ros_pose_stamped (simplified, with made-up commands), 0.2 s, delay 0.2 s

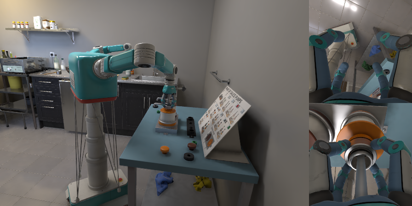R 357 -442 164, 1 0 -100, -99 -13 -1, 47, tips 0 -30 123, 30 0 123, 0 31 123, -30 0 123. L 436 385 282, 0 0 -100, 88 48 0, 70, tips 0 42 123, 41 0 123, 0 -41 123, -42 0 123. Base. Camera -279 -1303 500, 50 81 -29, 86 -52 4
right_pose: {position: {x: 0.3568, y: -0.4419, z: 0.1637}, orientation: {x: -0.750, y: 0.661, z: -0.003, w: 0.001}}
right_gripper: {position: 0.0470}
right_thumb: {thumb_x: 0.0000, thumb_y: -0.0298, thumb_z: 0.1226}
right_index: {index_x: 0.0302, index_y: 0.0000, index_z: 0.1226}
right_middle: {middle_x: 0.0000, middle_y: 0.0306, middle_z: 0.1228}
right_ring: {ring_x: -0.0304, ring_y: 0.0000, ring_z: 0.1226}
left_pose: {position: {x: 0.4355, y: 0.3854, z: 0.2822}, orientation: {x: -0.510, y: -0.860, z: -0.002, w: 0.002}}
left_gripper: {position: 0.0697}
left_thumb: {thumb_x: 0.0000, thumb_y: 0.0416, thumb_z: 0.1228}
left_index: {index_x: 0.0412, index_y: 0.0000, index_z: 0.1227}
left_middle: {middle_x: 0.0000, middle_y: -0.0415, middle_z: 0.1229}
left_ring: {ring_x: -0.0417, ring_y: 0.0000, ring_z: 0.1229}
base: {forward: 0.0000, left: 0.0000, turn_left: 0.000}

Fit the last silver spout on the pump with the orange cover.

right_pose: {position: {x: 0.3567, y: -0.4420, z: 0.1642}, orientation: {x: -0.750, y: 0.661, z: -0.003, w: 0.001}}
right_gripper: {position: 0.0567}
right_thumb: {thumb_x: 0.0000, thumb_y: -0.0355, thumb_z: 0.1227}
right_index: {index_x: 0.0358, index_y: 0.0000, index_z: 0.1228}
right_middle: {middle_x: 0.0000, middle_y: 0.0362, middle_z: 0.1231}
right_ring: {ring_x: -0.0360, ring_y: 0.0000, ring_z: 0.1229}
left_pose: {position: {x: 0.4354, y: 0.3855, z: 0.2822}, orientation: {x: -0.510, y: -0.860, z: -0.001, w: 0.002}}
left_thumb: {thumb_x: 0.0000, thumb_y: 0.0413, thumb_z: 0.1228}
left_index: {index_x: 0.0415, index_y: 0.0000, index_z: 0.1228}
left_middle: {middle_x: 0.0000, middle_y: -0.0418, middle_z: 0.1229}
left_ring: {ring_x: -0.0416, ring_y: 0.0000, ring_z: 0.1230}
base: {forward: 0.0001, left: 0.0000, turn_left: 0.000}
